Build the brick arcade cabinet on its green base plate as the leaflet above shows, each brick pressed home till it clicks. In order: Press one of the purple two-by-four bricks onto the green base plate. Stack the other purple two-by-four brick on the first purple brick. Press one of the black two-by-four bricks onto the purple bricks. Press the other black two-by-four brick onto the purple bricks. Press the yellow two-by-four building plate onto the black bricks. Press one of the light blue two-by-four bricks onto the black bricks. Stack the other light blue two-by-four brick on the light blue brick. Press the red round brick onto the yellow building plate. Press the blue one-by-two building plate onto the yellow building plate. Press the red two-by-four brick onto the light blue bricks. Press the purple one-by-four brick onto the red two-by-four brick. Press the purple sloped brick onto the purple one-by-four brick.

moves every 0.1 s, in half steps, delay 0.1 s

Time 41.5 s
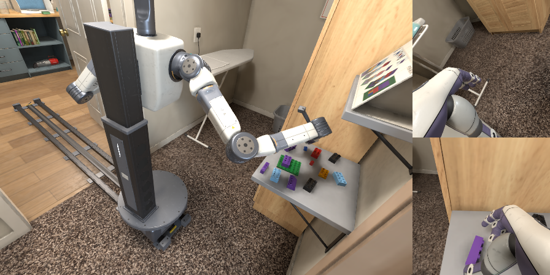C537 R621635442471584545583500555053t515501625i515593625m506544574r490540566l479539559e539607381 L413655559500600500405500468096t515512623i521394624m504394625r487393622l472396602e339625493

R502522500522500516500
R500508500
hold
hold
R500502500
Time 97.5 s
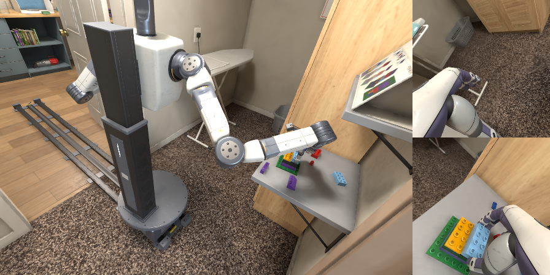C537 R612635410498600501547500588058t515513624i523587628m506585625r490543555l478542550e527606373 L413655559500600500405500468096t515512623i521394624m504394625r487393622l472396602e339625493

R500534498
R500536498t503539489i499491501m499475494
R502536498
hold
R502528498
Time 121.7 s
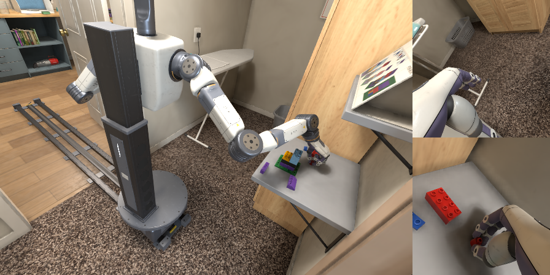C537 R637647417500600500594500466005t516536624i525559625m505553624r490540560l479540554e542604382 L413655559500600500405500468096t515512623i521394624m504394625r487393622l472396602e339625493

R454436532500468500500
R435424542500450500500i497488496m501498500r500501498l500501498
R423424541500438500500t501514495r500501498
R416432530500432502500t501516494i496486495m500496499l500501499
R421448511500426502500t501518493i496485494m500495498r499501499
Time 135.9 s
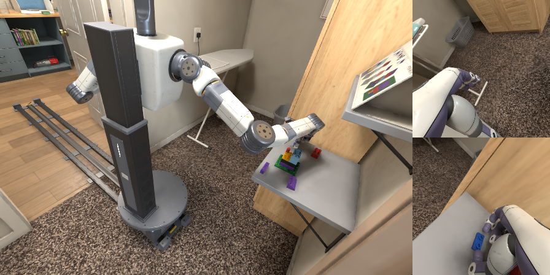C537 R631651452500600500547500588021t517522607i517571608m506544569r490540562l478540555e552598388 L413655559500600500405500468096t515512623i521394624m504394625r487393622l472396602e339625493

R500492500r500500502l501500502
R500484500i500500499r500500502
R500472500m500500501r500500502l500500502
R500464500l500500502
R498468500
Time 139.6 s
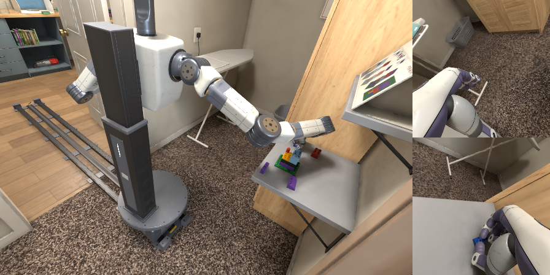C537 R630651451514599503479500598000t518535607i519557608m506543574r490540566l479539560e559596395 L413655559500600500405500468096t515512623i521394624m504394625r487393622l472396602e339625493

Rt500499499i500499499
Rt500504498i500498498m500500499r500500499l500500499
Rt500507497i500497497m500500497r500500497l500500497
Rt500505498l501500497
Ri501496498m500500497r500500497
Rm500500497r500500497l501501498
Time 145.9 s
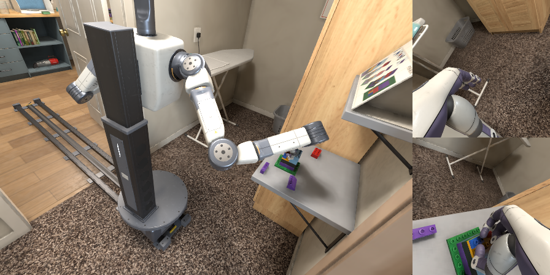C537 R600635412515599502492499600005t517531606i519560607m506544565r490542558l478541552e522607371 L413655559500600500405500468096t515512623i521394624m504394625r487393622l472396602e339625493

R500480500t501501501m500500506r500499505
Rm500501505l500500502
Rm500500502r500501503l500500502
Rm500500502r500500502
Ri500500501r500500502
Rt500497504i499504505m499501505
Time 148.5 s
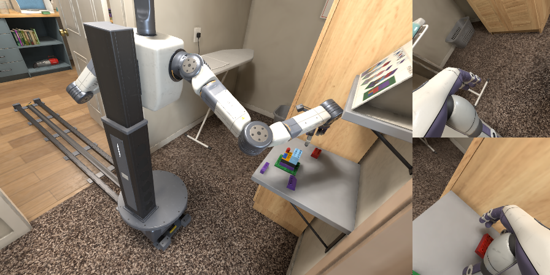C537 R633628435501600498553501585085t515497624i523598626m506597625r490540566l479539560e548595381 L413655559500600500405500468096t515512623i521394624m504394625r487393622l472396602e339625493

R596554500502522502500t500499500e558464549
R570554493502512500500e542478542
R543548493e525492531
R520530496
R508510498
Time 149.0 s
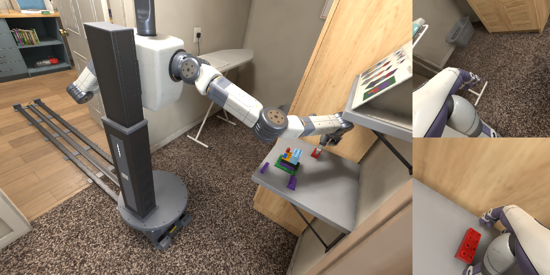C537 R652640435499600500564501577086t515496624i523597626m506597625r490540566l479539560e561587392 L413655559500600500405500468096t515512623i521394624m504394625r487393622l472396602e339625493

R502502500500500498500
hold
R500504500t500507500i500496499m500495500
R500512500
R498522500t500506500i501496500m501495500
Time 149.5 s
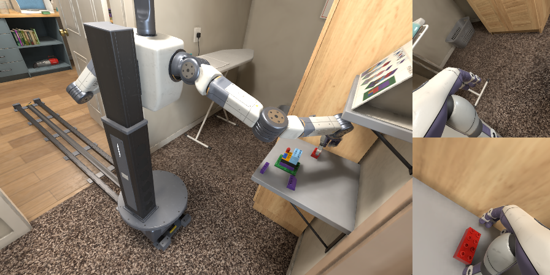C537 R653641435500600500564500577080t515499624i523595625m506594625r490540566l479539560e561587393 L413655559500600500405500468096t515512623i521394624m504394625r487393622l472396602e339625493

R500528500t500506500i501494500m501495500
R500524500t500506500i500494500m500495500
R500516500t500506500i500495500m500495500
R500508498t500505500i500494500m500495500
Rt500505500i500494500m500495500
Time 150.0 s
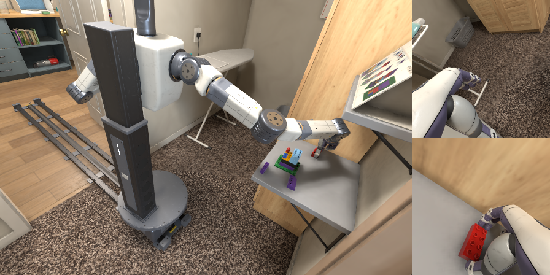C537 R652647435500600500564500577064t515508624i524587625m506587625r490540566l479539560e561590394 L413655559500600500405500468096t515512623i521394624m504394625r487393622l472396602e339625493

R500502500t499500500i500495500m500495500
Rt500509500m500497500
Rt501525497i499490499m500490498r500500497l500500498
Rt503541491i498483498m499484496l501500497
Rt504543488i498480497m499481495r500500497
Rt504543488i498478497m499479495r500500497l501501497
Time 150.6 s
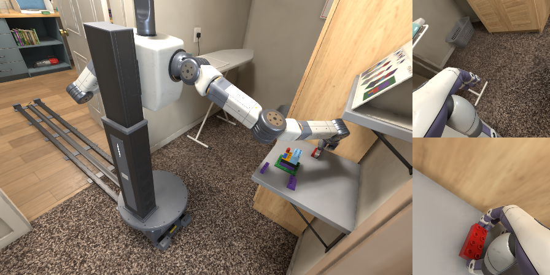C537 R652647435500600500564500577058t515511624i523584625m506584625r490540564l479539557e561590394 L413655559500600500405500468096t515512623i521394624m504394625r487393622l472396602e339625493

Ri499477497r500500497
R498496500r500500497l500500498
R490478500r500500497l500500498
R476454501
R453436498500498500500r500501497l500501498
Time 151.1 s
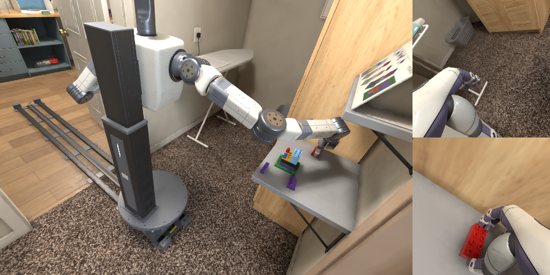C537 R651644435500600500564500577057t515512624i524584625m506584625r490540559l479540554e560589393 L413655559500600500405500468096t515512623i521394624m504394625r487393622l472396602e339625493

R432430490500496500500
R419432474500494500500
R410438462500494502500r499501499l500501499
R406446453500492502500
R405454447500492502500e427526456
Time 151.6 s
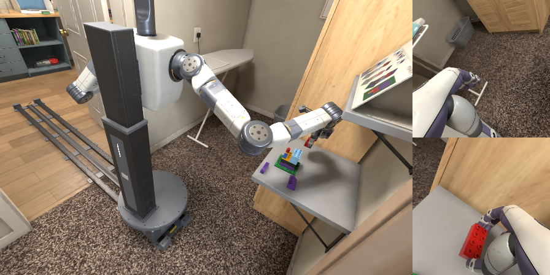C537 R631626429500600500561500579057t515512624i524584625m506584625r490541557l478541552e547593379 L413655559500600500405500468096t515512623i521394624m504394625r487393622l472396602e339625493

R407468440500492502500r500501499l500500499e424524459
R413484437500492502500e425524467
R431506443
R454524459
R479524478500498502500
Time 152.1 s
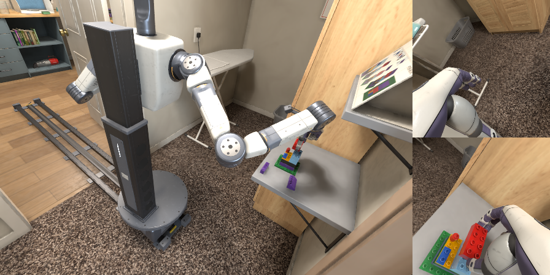C537 R610622414501600500557500582057t515512624i524584625m506584625r490542556l478542551e527600369 L413655559500600500405500468096t515512623i521394624m504394625r487393622l472396602e339625493

hold
R500502500
hold
hold
R500504500500500502500
R500508500
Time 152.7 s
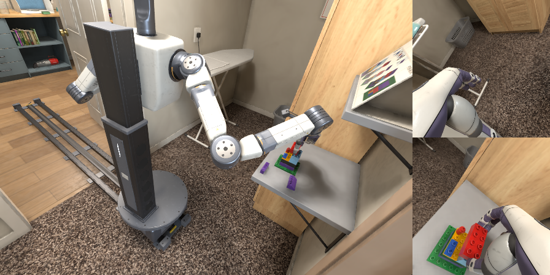C537 R608624412500600500556500583057t515512624i524584625m506584625r490542556l478542551e523602369 L413655559500600500405500468096t515512623i521394624m504394625r487393622l472396602e339625493

R500508500502500502500
R500506500
R500506500
R500508500
R500514500
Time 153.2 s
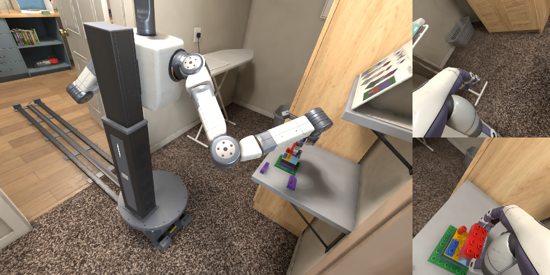C537 R608625412499600501556500583057t515512624i524584625m506584625r490542556l478542551e523603369 L413655559500600500405500468096t515512623i521394624m504394625r487393622l472396602e339625493

R500520500
R502524500
R502524500
R500526500
R502528500
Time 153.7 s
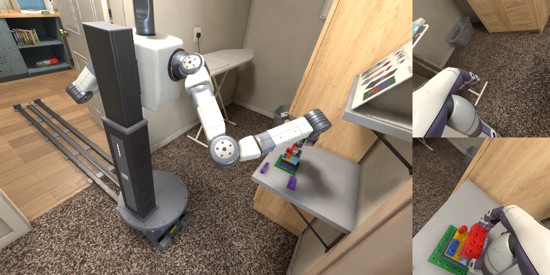C537 R608626412500600501556499583057t515511624i524583625m506584625r490542556l478542551e523603369 L413655559500600500405500468096t515512623i521394624m504394625r487393622l472396602e339625493

hold
R502526498498500502500
R502520498
R500512498
R500508500
R500506500
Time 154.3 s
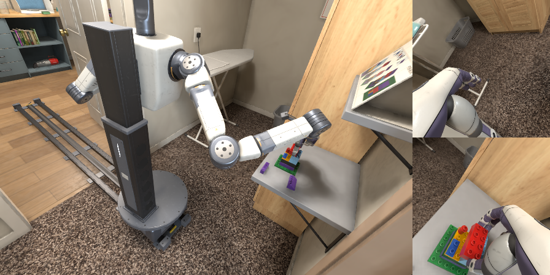C537 R608626412500600501557499582057t515511624i524583625m506583625r490542556l478542551e523603369 L413655559500600500405500468096t515512623i521394624m504394625r487393622l472396602e339625493

hold
R500506500
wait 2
R500504500t502525496i499488499m500488498
R500502500t500502500i500499500m500499500
Rt500498500i500502500m500502500
R500498498t500496500i500504500m500504500
R500492498t500490499i500509500m500509500r500499502l500499501
R500482500t500492499i500508500m500509500r500499504l500499504
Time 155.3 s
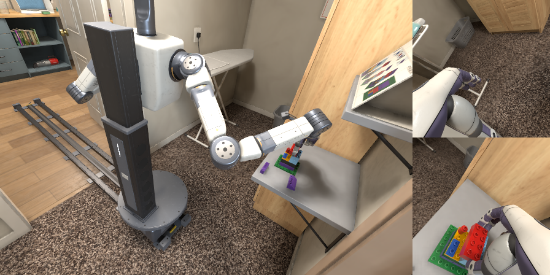C537 R608626412499600501557500582063t515508624i524586625m506586625r490542556l478542551e523603369 L413655559500600500405500468096t515512623i521394624m504394625r487393622l472396602e339625493

R500476502t500497500i500503500m500503500l500499503
R500476500i500498500m500497500r500499506l501499505
R500484500t500503501i500497500l501500503
Rr500499505l500500503
Rr500500502l500500502
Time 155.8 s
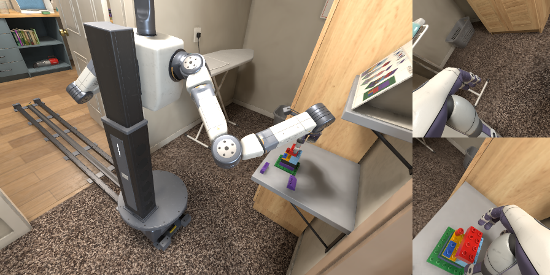C537 R608621412499600500557500582073t515502624i524590625m506590625r490540563l478540556e525601369 L413655559500600500405500468096t515512623i521394624m504394625r487393622l472396602e339625493

Rr500500502
hold
Rt500499500i499502500m500495499l501500501
Rt500494500i496507500m499475490
Rt500488499i493513499m499461472
Rt500486498i493513498m500463458l500499501
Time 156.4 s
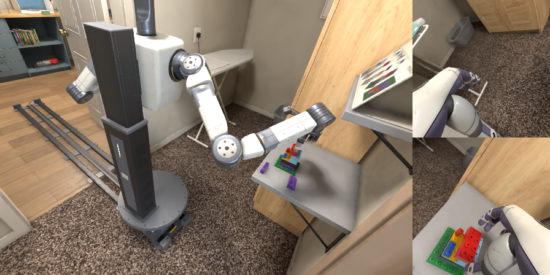C537 R608621412499600500556500583070t515502625i522593625m506581623r490540566l479540559e525601369 L413655559500600500405500468096t515512623i521394624m504394625r487393622l472396602e339625493

Rm501479465
hold
Rm501498493
Rm500500495
hold
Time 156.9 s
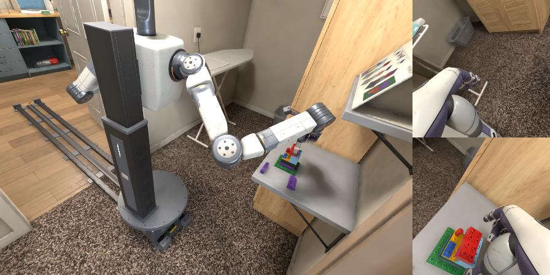C537 R608621412499600500556500583071t515488623i516605624m506543579r490540566l478539560e525601369 L413655559500600500405500468096t515512623i521394624m504394625r487393622l472396602e339625493

hold
Rm500500499
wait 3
R482486494t500508502i499492502e490510500
R461476488498500498500t501511503i500488503m500500499l500500499e474524503
R431486482497500495500t501506502i500494502l501500500e442534498
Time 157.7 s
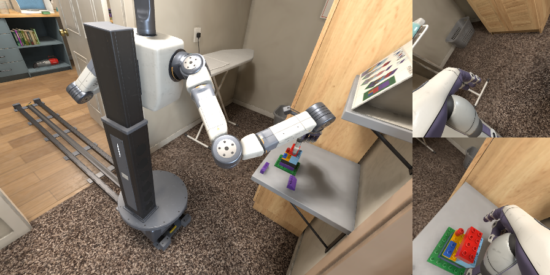C537 R607620412499600500556500583069t515489623i515604624m506543575r490540566l478539560e524602369 L413655559500600500405500468096t515512623i521394624m504394625r487393622l472396602e339625493

R409504475494502491500t500510502i500491502m500500499r500500499l501500499
R402530470494502491500t500515501i500485501m500500497r500500497l501500497
R408550473494502491500t500524501i501476501m500500497
R424572479494502493500t501521500i501479500m500500497r500500497
R444582485494500493500t500486498i500516498m500500503r500500502l500500502
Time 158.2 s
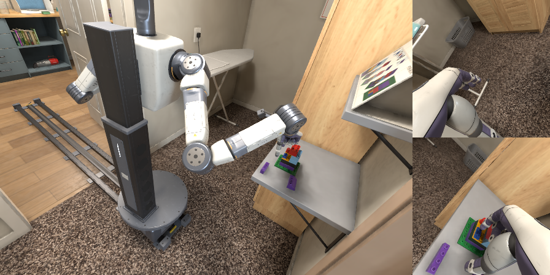C537 R585624405507600496558500582037t515511626i515581627m506543571r490540563l479539557e500612369 L413655559500600500405500468096t515512623i521394624m504394625r487393622l472396602e339625493

R470578492495500495500i499523498m500500502r500500502
R489562498497500497500m500500502
R500536502m500500501r500500502l500500501
Rr500500501l500500501
hold
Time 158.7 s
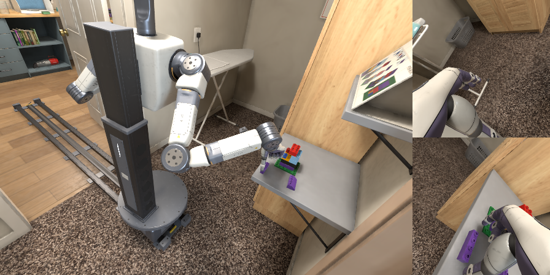C537 R577641403511599492558500581058t515498625i515597626m506543573r490540565l479539559e485619375 L413655559500600500405500468096t515512623i521394624m504394625r487393622l472396602e339625493

Rt500499500
R500502498t500505500i500496500
R500512498t500505500
R500522500i500496500
R500526500t500504500i500496500
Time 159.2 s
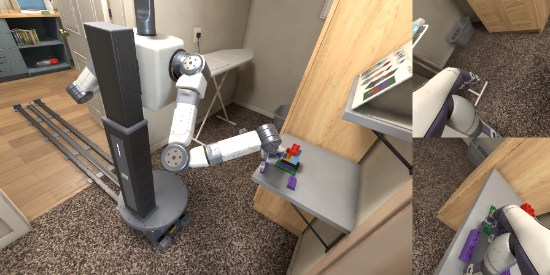C537 R577643403511599492558500581052t515501625i515593626m506543574r490540566l479539560e484619375 L413655559500600500405500468096t515512623i521394624m504394625r487393622l472396602e339625493

R500524500t500505500i500496500
R500516500i500496500
R500510500t500504500i500496500
Rt500504500i500496500
Rt500504500i500496500
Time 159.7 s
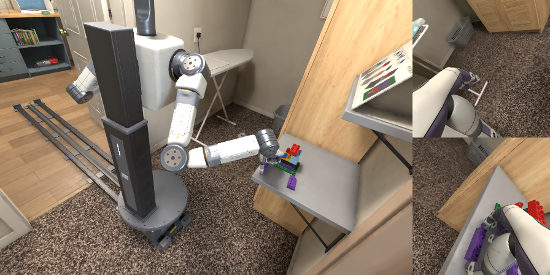C537 R577647403511599492558500581044t515507624i515587626m506543574r490540566l479539560e483621377 L413655559500600500405500468096t515512623i521394624m504394625r487393622l472396602e339625493

Rt500504500i500496500
Rt500499500i500500499
Rt500510500i500490500m500500499r500501499l500500499
Rt501521498i502479498m500500497r500500497l501500497
Rt502530495i503471496
Rm500500497r500500497l501501497
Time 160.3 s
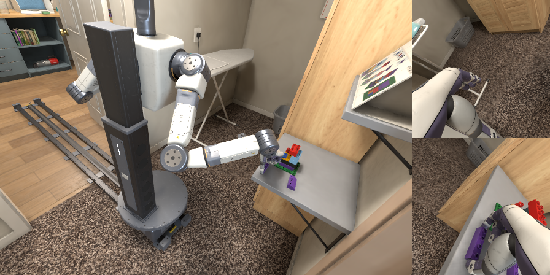C537 R577647403511599492558500581039t515510625i515583625m506543573r490540565l479539559e483621377 L413655559500600500405500468096t515512623i521394624m504394625r487393622l472396602e339625493

R500496500t502530494i502470494m500500497r500500497l501500497
R500476500m500500497r500500497l500500498
R502450502m500500497r500500497l500500498
R507424503
R515408503m500500497r500501497l500501498
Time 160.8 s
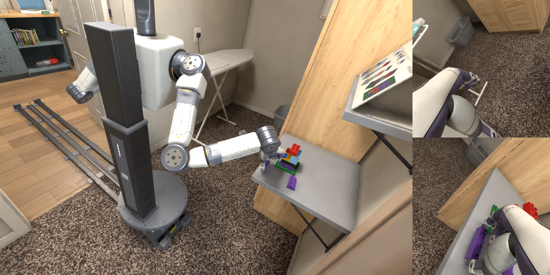C537 R577642403511599492558500581037t515511624i514583625m506543568r490540560l479539554e484619375 L413655559500600500405500468096t515512623i521394624m504394625r487393622l472396602e339625493

R538406506500498500500
R562414511m500500497l500501498
R581430515m500501498r499501499
R592444519500498500500
R598468520
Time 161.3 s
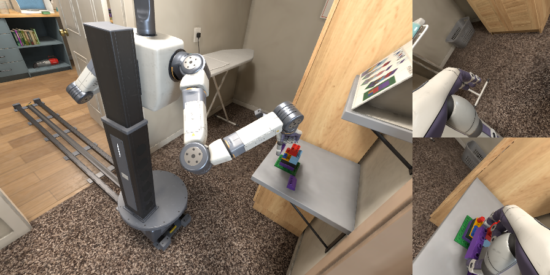C537 R589619405511599492557500582037t515511624i514583625m506544564r490541557l479541552e504609368 L413655559500600500405500468096t515512623i521394624m504394625r487393622l472396602e339625493

R596492518m500501499r500501499l500501499
R577516514
R551528509
R523522503
R506508501
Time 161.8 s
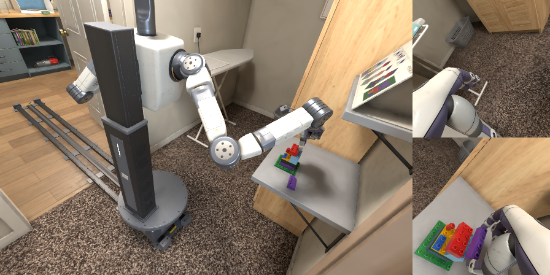C537 R611618410511599492557500582038t516511624i514583625m506545563r490542556l478542551e524603370 L413655559500600500405500468096t515512623i521394624m504394625r487393622l472396602e339625493

R498502500500498500500
R498500500t501529494r500501500
R500500500500500500500
R500502500
R500510498498498498500
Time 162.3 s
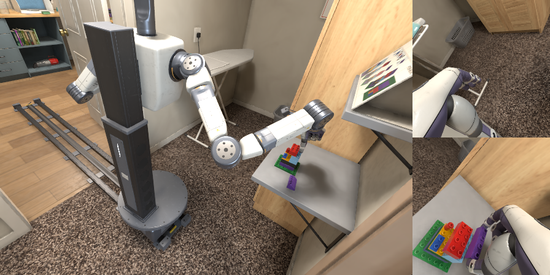C537 R612619410511599492556500583038t515511624i514583625m506545563r490543556l478542551e525603370 L413655559500600500405500468096t515512623i521394624m504394625r487393622l472396602e339625493

R499520496497494497500
R500524498
R500522500
R498516502
R497510503
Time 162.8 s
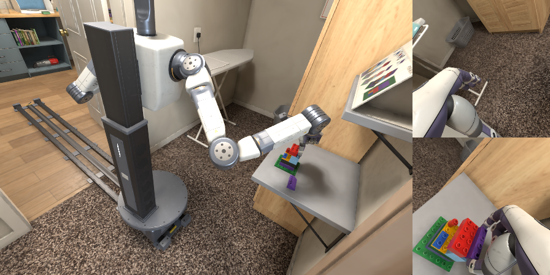C537 R612624409513599491554500584038t515511624i514583625m506545563r490543556l478542551e523605370 L413655559500600500405500468096t515512623i521394624m504394625r487393622l472396602e339625493

R496506501
R498506500t500529495i504470494
R500506500
R502508500
R500514500
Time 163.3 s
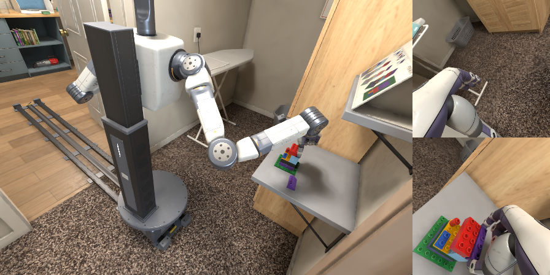C537 R611626410513599492554500584038t513511624i515583625m506545563r490543556l478542551e522606371 L413655559500600500405500468096t515512623i521394624m504394625r487393622l472396602e339625493

R500520498
R500526498
R502532498t504530495
R502534498498500502500
R502530498
